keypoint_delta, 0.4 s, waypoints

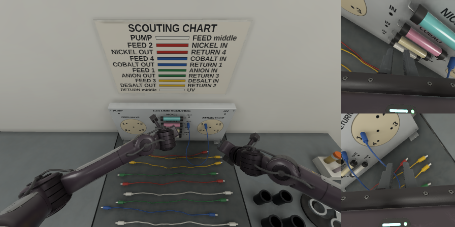R 232 601 333, -10 75 66, 82 44 -37, 19. L -30 610 413, -6 77 63, 89 -25 38, 19. Base. Head 0 48. Camera 779, 0 75 67, 100 0 0

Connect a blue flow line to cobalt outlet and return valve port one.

R473535443602523478593503453 L427539513419507479435499453 B500500500 E501500
